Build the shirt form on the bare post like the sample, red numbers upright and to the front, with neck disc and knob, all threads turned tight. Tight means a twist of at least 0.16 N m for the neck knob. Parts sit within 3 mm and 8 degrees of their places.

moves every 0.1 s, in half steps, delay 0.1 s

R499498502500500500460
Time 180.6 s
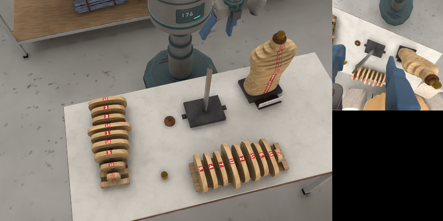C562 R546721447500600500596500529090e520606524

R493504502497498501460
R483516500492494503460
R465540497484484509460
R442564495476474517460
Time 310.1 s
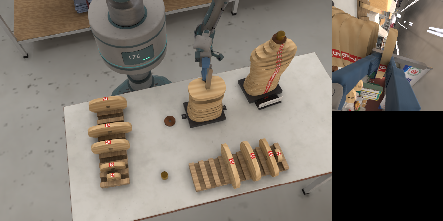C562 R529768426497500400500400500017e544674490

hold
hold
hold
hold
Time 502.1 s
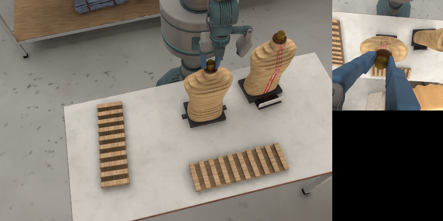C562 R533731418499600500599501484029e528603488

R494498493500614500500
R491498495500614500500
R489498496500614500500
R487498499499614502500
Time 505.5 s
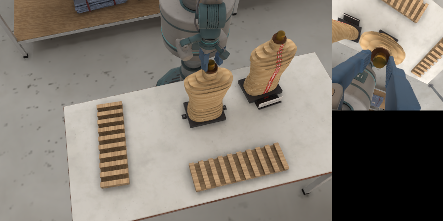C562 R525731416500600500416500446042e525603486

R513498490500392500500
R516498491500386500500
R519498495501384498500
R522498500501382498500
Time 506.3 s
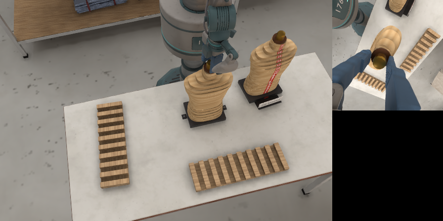C562 R532731415499600500560501420042e528604485

R514498518501384498500
R509498521501382498500
R504498523501382498500
R500498522501384498500
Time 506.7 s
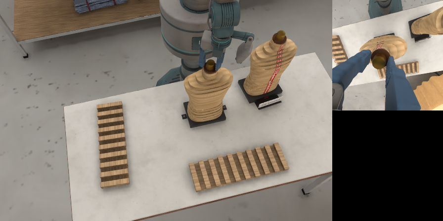C562 R534731418499600500600501492042e528603488

R496498522501384498500
R492498520500384500500
R488498519500382500500
R487498516500382500500
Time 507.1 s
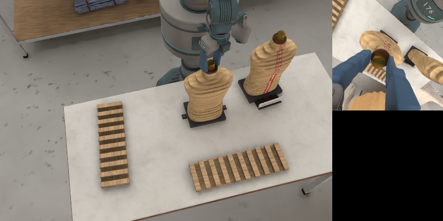C562 R533731422500600500572501569042e528602491

R482496512501384498500
R481498510502384501500
R479498505502382501500
R483498500500388500500
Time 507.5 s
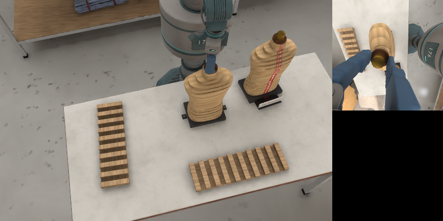C562 R529731424500600500496500600042e527601492

R484498498500398500500
R489498496500416500500
R494498493500436500500
R498498495500462500500
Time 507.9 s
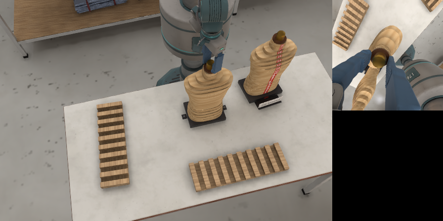C562 R527731422500600500439500579042e526602491

R499498497500484500500
hold
hold
R501496503499500502460
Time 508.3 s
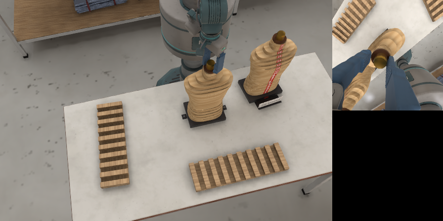C562 R526731422500600500433500574042e526602491

R501498503499500502460
R502498501500500500460
R502498501500500500466
R501498503500504500500
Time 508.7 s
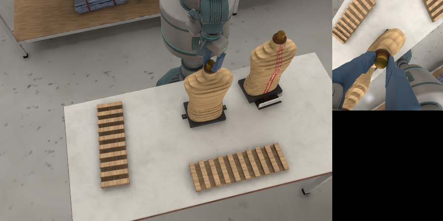C562 R527731421500600500433499574031e526602491

R502498505500520500500
R504498506500540500500
R508498507500564500500
R510498508500584500500
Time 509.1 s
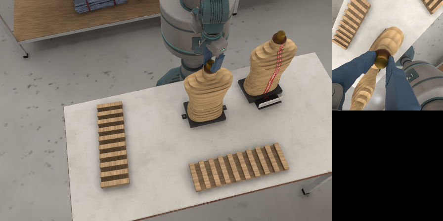C562 R528731422500600500455500590030e526602491

R512498507500602500500
R514498503500612500500
R514498501500616500500
R513498499500618500500
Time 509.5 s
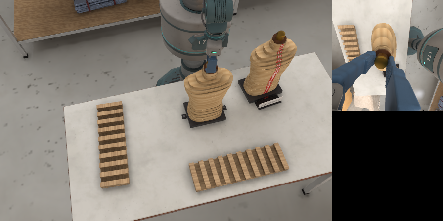C562 R531731422499600500531500595030e527602491

R512498496498618499500
R510498495497618501500
R507498492499620502500
R505498491500614500500
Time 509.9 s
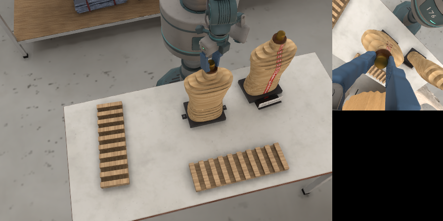C562 R533732419499600500592500540030e528602489

R501498496500584500500
R500498500498550499500
R499498502500534500500
R499498502500530500500
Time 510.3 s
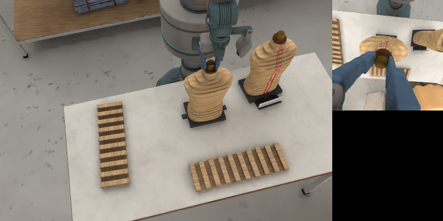C562 R533732418500600500600500496030e528603488

R499498502500530500500
R501498503500528500500
R500498504500526500500
R500498504500524500500
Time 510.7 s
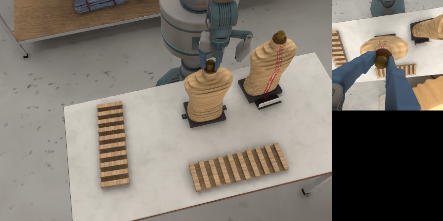C562 R533732417500600500597500476030e528603487

R500498504500524500500
R500498504500524500500
R500498504500524500500
R500498504500522500500
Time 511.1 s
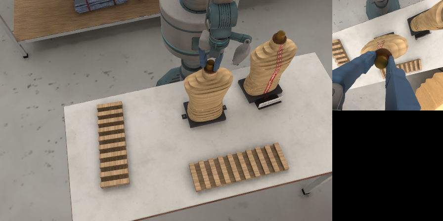C562 R533732416500600500592500460030e528603487

R500498504500522500500
R500498504500524500500
R500498504500524500500
R500498504500522500500
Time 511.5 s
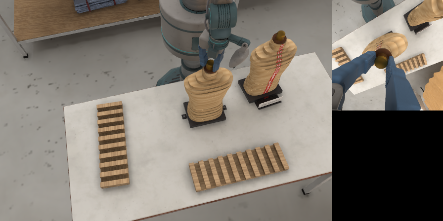C562 R532732416500600500584500445030e528603487

R500498504500522500500
R500498504500522500500
R500498504500524500500
R500498504500524500500
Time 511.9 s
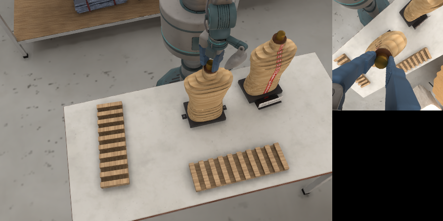C562 R532732415500600500574500433030e528603486

R500498504500522500500
R500498504500522500500
R500498504502522501500
R499498504502526501500
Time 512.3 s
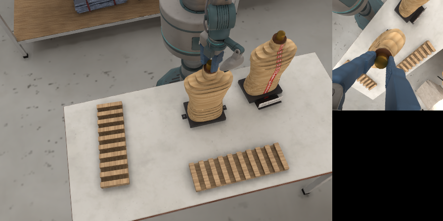C562 R531732415500600500562500422030e527603486

R499498504501540503500
R495498502499556502500
R497498503500556500500
R496498505500548500500
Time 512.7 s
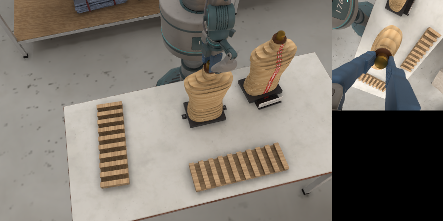C562 R530732414500600500532500405030e527603486

R498498506500534500500
R500498504500522500500
R500498504500516500500
R500498504500514500500
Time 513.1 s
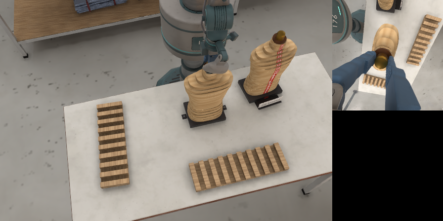C562 R529732414500600500514500401030e527603485

R500498504500514500500
R500498504500516500500
R500498506500526500500
R498498506500536500500
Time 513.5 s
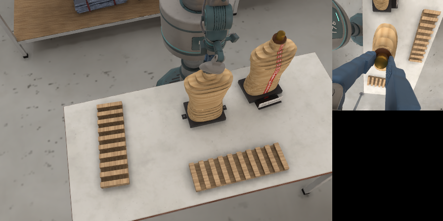C562 R529732414500600500500500400030e527603485

R498498506500536500500
R498498506500532500500
R500498506500530500500
R500498506500528500500
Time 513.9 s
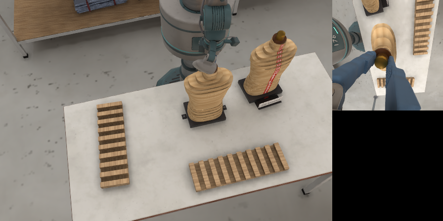C562 R528732414500600500476500403030e526603485

R500496506500528500500
R500496506500528500500
R500496506500522500500
R502496505500514500500
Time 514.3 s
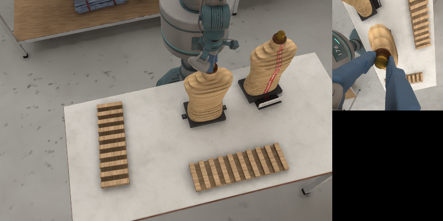C562 R527732415500600500459500409030e526603486

R502496505500510500500
R501498503500498500500
hold
hold
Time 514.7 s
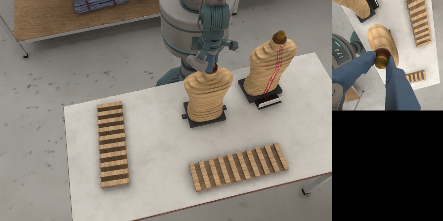C562 R527732415500600500457500410030e526603486

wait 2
R503498503500506500500
R502498505500512500500
R502498505500516500500
R502498505500514500500
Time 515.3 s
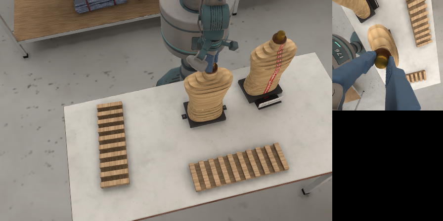C562 R527732415500600500453500412030e526603486

R502498505500510500500
hold
hold
R501498503500500500500
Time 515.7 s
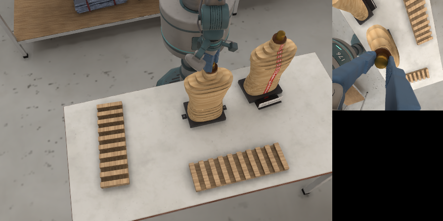C562 R527732415500600500449500414030e526603486

hold
hold
hold
R501498503500500500530
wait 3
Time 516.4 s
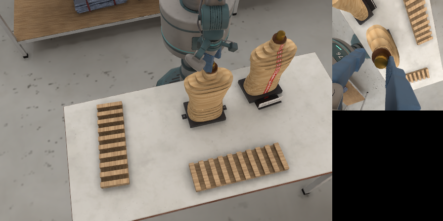C562 R527732415500600500449500414060e526603486

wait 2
R501498503500502500500
R502498501
R500496500
R500490500
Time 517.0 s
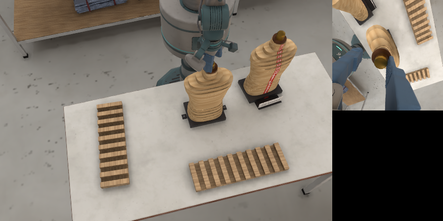C562 R527732415500600500448500414060e526604485

R499480502
R500462504
R499446508
R496438522
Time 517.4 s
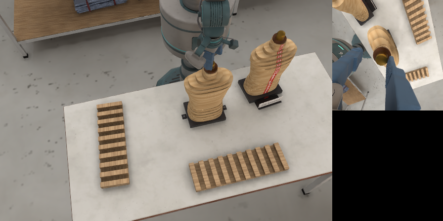C562 R527725415500600500448500414060e526602490

R491440544
R485448567
R481456583
R484468575
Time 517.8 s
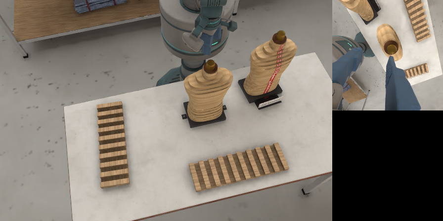C562 R524714427500600500448500414060e525598507

R489480551
R494490526
hold
hold
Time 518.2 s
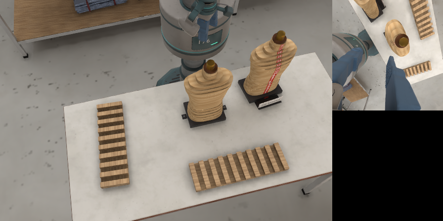C562 R522712434500600500448500414060e525598515

hold
hold
hold
hold
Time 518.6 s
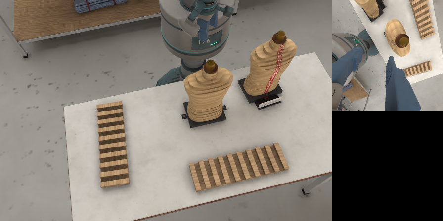C562 R522712434500600500448500414060e525598515

hold
hold
hold
hold
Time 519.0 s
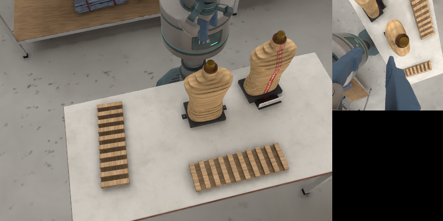C562 R522712434500600500448500414060e525598515

done
